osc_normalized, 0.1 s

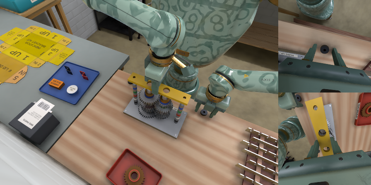R 404 1 192, -1 0 -100, 100 1 -1, 38. L 305 181 16, 0 0 -100, -1 100 0, 51. Base. Camera 726 120 625, -50 -30 -81, -49 87 -2

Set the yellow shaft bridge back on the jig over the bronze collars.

[0.000, -0.001, -0.024, 0.000, 0.000, 0.000, 0.50, 0.000, 0.000, 0.000, 0.000, 0.000, 0.000, 0.07, 0.000, 0.000, 0.000]
